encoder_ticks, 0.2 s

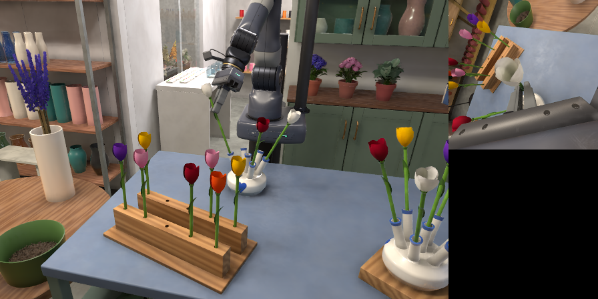R joints 10 13 108 -24 26 65, 493 -119 245, 51 -28 -82, -76 -59 -27, 7. Torso joints 594. Base. Camera 1380 83 516, -90 -18 -41, -20 98 2
2165,2200,3281,1774,2347,2789,7,594,0,0,2048

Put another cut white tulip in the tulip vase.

2153,2220,3295,1729,2321,2846,8,594,0,0,2048
